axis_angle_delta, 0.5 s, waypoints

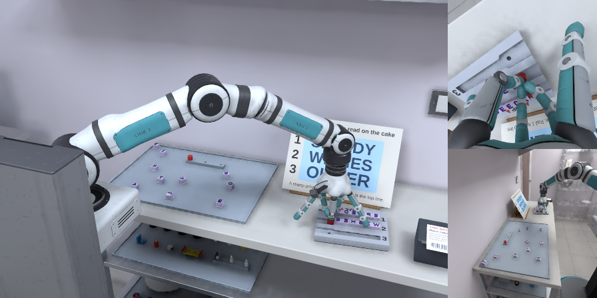R 481 -564 48, 0 0 -100, 98 19 0, 2, tips 0 -9 143, 100 -32 140, 7 7 144, -6 6 143, -99 -32 140. Base. Camera -715 -707 860, 83 34 -45, 37 -93 -2

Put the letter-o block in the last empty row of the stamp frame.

position: 0.0 0.0 1.0; rotation: -0.79 0.60 0.09 0.1; gripper: 3.2; thumb: 0.0 -1.5 0.3; index: 1.1 -0.3 -0.9; middle: 0.7 1.2 0.2; ring: -0.8 1.4 0.3; little: -1.5 -0.5 -1.2
base: 0.0 0.0 0.0
